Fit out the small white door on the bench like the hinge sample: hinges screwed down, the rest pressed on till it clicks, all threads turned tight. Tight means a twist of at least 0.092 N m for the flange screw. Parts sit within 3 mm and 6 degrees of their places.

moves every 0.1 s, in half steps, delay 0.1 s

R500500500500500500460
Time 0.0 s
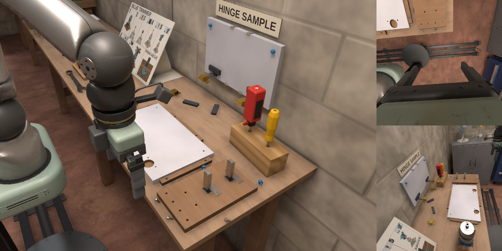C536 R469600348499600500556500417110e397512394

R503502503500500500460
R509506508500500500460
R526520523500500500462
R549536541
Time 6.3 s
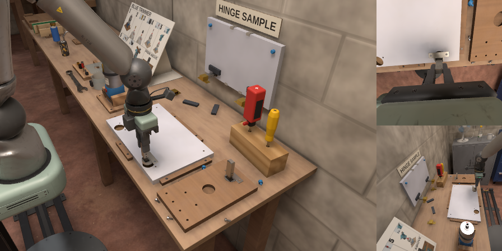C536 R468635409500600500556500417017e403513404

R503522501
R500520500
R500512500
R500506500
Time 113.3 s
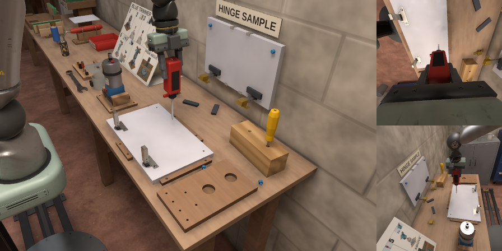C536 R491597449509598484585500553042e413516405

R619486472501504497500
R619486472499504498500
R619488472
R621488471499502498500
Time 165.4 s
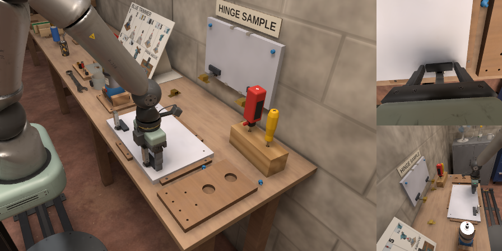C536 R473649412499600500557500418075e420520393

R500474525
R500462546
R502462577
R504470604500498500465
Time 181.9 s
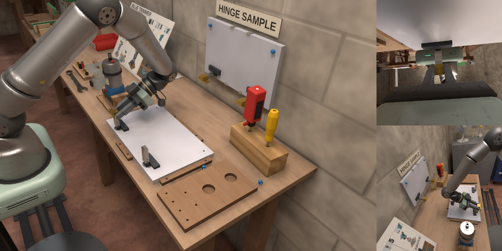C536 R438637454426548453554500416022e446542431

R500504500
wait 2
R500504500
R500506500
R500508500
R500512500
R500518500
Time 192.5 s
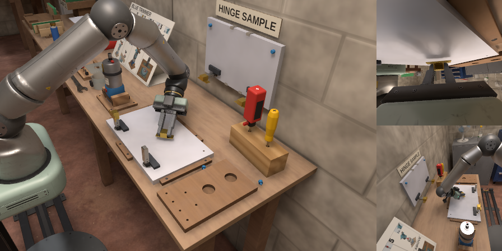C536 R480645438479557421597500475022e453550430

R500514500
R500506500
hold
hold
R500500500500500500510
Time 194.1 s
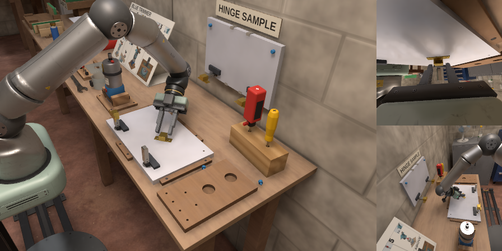C536 R480643440479561424596500473032e452548429

R501488502565500481500e446420404
R502494499573500478504
R499494498575500480500
R499494498575500480500
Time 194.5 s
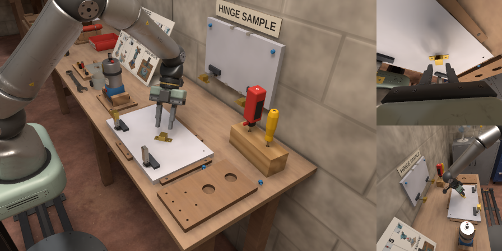C536 R481640442489591460596499473036e440532411

R499496498575502480500
R499496498575502480500e435470416
R501496497570500482500e452488417
R503498497561500482500e475512399
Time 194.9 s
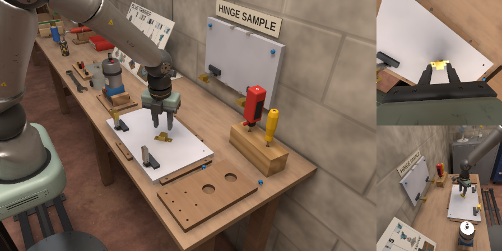C536 R480639441504599515596501473036e424521391

R503498495544502486500
R501498497525502492500
R501500502512500498500
hold
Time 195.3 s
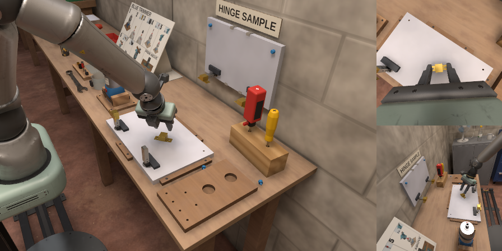C536 R480638441514588546596499472036e420525373

hold
hold
hold
R498504501500498500500
R498512501
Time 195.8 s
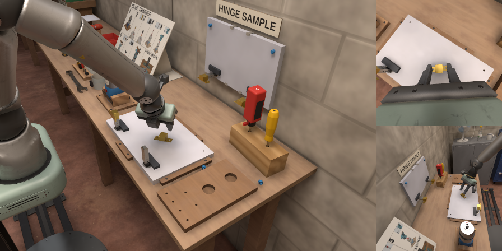C536 R480638441514587548596500472036e421526372

R496526501500498500500
R496538501500498500500
R498538501500498500500
R500530500
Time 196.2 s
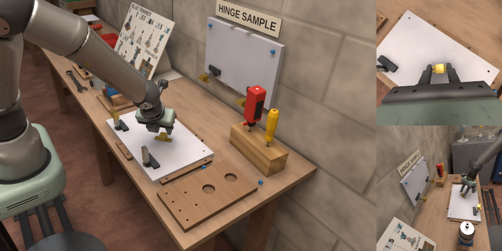C536 R480644441513587548597500474036e425528371

R500518500
R500508500
hold
hold
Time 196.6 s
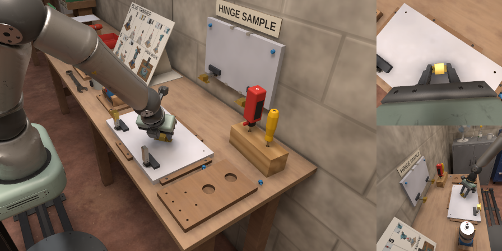C536 R480648441513587549597500474036e428531370

hold
R500500500500500500464
hold
hold
hold
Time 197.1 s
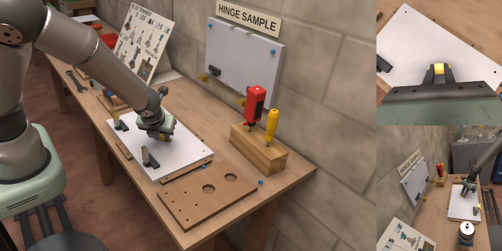C536 R479648441513587548597500474022e428531370

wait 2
R502496499
R502490499
R499472498496502501500
R496458495490504503500
R493456484475510508500
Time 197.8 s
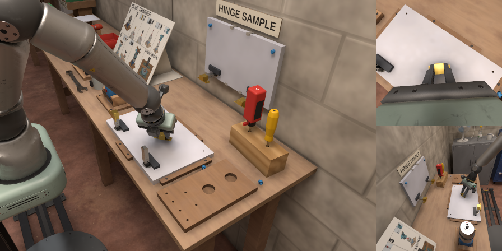C536 R480645441513587547597500474022e426529371

R488462470461518515500
R484470463448524521500
R483476455441530526500
R484480451437532531500
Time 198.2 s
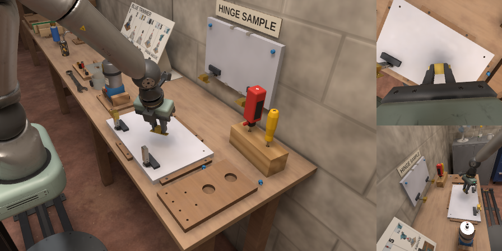C536 R477637435507598521592501462022e415517392

R483480449438530535500
R483482449440530541500e571532525
R481484447441532544500
R483484447444532548500
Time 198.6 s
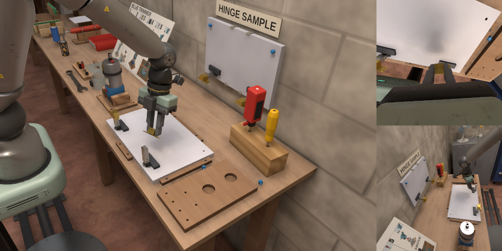C536 R473632424482596477580501441022e422520403

R481482449447530551500
R483484453453528549500
R486490456460526547500
R490498470473518534500
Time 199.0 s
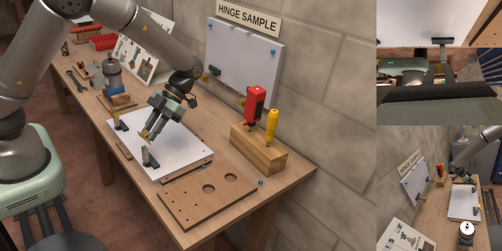C536 R470628413443567453564500423022e441532407

R495506485487510519500
R496506495494504508500
hold
R500502500
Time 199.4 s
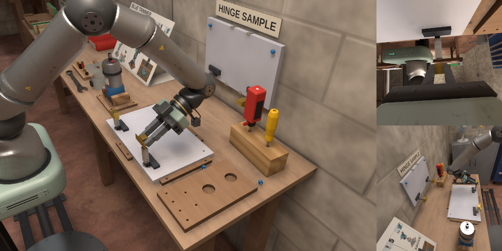C536 R468628409428550451556500417022e449540408

hold
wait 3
R500502500
R499504498
R499510498
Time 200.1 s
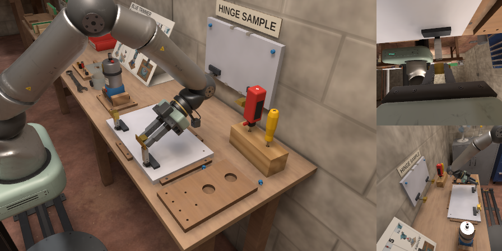C536 R468629409428550451556500417022e449540408

R499516498
R500520500
R500522500
R500524500
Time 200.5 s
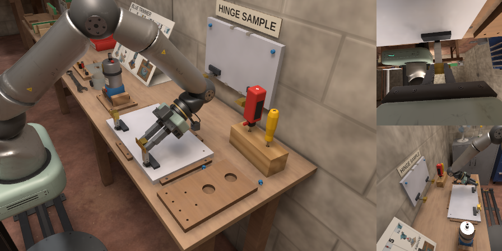C536 R468632409428550451556500417022e450541408

R500522500
R500518500
R500512500e506508494
R500506500
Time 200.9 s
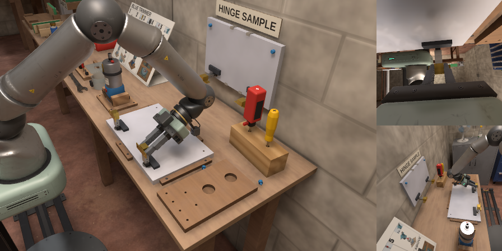C536 R468636409428550451556500417022e452544408

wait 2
R500506500
R500508500
R500510500
R500514500
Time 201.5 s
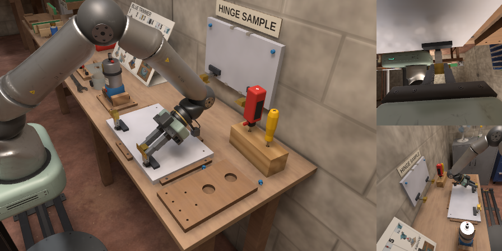C536 R468637409428549451556500417022e453545408

R500516500
R500520500
R500522500
hold
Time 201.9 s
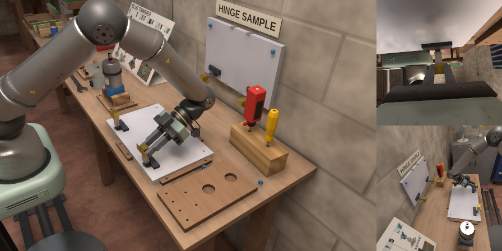C536 R468637409428548451556500417022e454546408

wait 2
R500516500
R500514500
R500508500
R500502500
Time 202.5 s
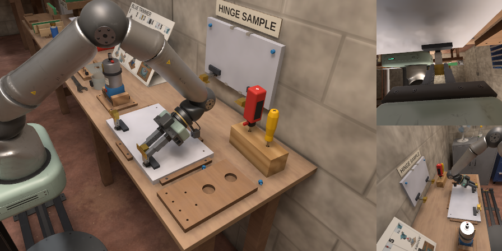C536 R468638409427548450556500417022e454546408

R500498500
R500496500
R499496498503498497500
hold
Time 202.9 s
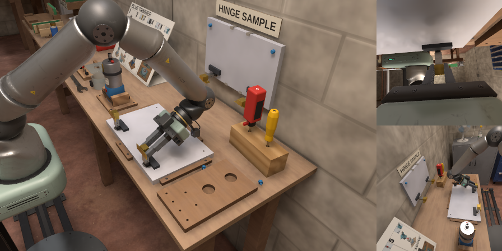C536 R468637409428550451556500417022e453545408

hold
R500496500498500501510
R500496500498500501509
hold
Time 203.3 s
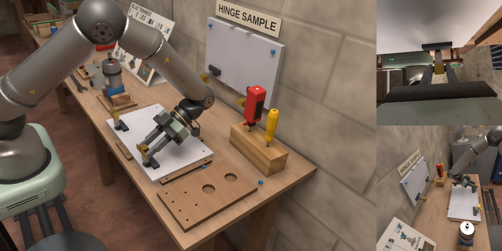C536 R468637409428550451556500417032e453544408

hold
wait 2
R502498499
R505492503
R520480508501500497500
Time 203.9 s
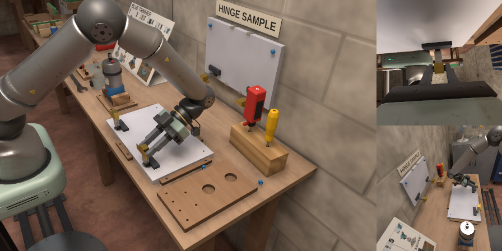C536 R469636409429550451556500417031e453544408

R539472510504504494500
R568482501511510484500
R596498490517516474500
R611512481519522467500
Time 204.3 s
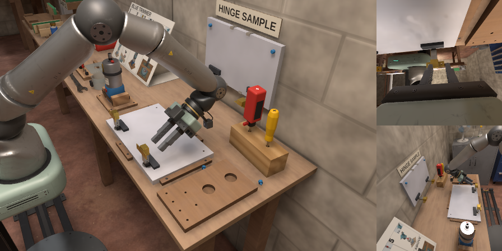C536 R480632410431559458552500415031e452544407

R620522476521524462489
R624526472520524458500
R622528473517524455500e521530460
R624528474515526455500
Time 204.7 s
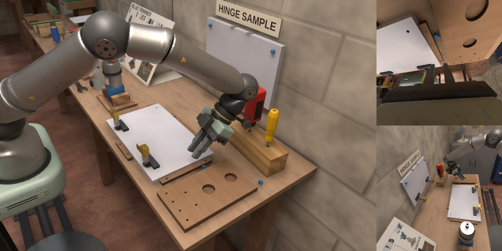C536 R506637405446582479536500407020e457550400

R624526472512526454500
R624528474510524453500
R622526473510524453500
R616524475507524456500
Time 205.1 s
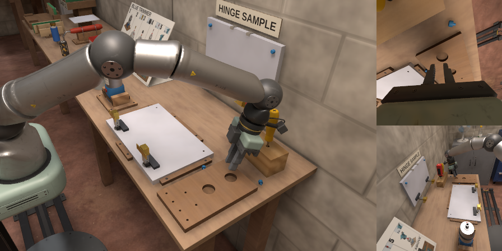C536 R533642399475597495518500402020e461558394

R601522480504522461500
R569516486501514472500
R537510492501506485500
R514504498
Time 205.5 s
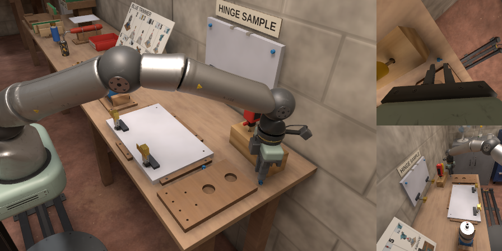C536 R551646395498600500505500400020e465565391

R504502499499502498500
hold
hold
hold
hold
